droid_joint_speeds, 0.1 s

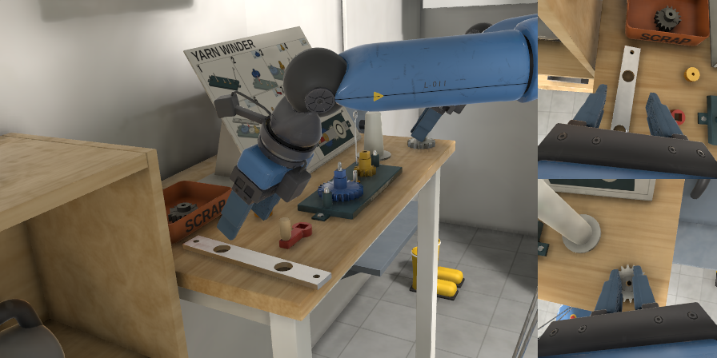R joints 14 -16 98 21 -55 138, 430 -235 31, 51 18 -84, 34 -94 0, 20. L joints 30 -6 95 21 -62 139, 478 365 68, 55 -5 -83, -9 -100 0, 60. Torso joints 817. Base. Camera 79 903 357, 52 -79 -33, -85 -53 -8

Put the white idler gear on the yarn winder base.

[0.00, -0.06, 0.31, -0.06, -0.23, 0.10, 1.00, 0.00, 0.00, 0.00, 0.00, 0.00, 0.00, 0.36, 0.000, 0.000, 0.000, 0.00]
